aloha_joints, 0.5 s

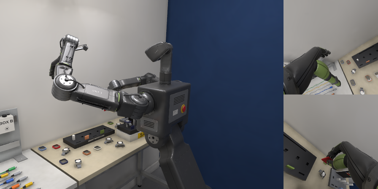R joints 94 22 -95 100 -134 91 -103, 560 -77 211, 14 -25 -96, 99 -3 16, 1, tips 14 39 124, 23 54 125, 6 55 125, -11 42 56, -22 42 51. L joints 117 53 -73 92 84 -99 37, 498 291 462, 0 0 -100, -100 0 0, 96, tips 15 12 123, 21 -106 124, 4 -106 125, -13 -107 122, -28 -104 102. Torso joints 474. Base. Camera -532 947 657, 58 -78 -23, -80 -60 3
[2.035, 0.932, -1.277, 1.599, 1.467, -1.721, 0.645, 1.00, 0.015, 0.012, 0.123, 0.021, -0.106, 0.124, 0.004, -0.106, 0.125, -0.013, -0.107, 0.122, -0.028, -0.104, 0.102, 1.648, 0.387, -1.650, 1.740, -2.343, 1.591, -1.806, 0.01, 0.014, 0.039, 0.124, 0.023, 0.054, 0.125, 0.006, 0.055, 0.125, -0.011, 0.042, 0.056, -0.022, 0.042, 0.051, 0.474, 0.000, 0.000, 0.000]

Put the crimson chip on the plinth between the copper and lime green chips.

[2.036, 0.930, -1.277, 1.599, 1.467, -1.721, 0.647, 1.00, 0.015, 0.012, 0.123, 0.021, -0.106, 0.124, 0.004, -0.106, 0.125, -0.013, -0.107, 0.122, -0.028, -0.104, 0.102, 1.587, 0.079, -1.685, 1.564, -2.353, 1.662, -1.677, 0.00, 0.016, 0.050, 0.121, 0.022, 0.050, 0.124, 0.006, 0.051, 0.124, -0.011, 0.043, 0.056, -0.021, 0.041, 0.052, 0.474, 0.000, 0.000, 0.000]
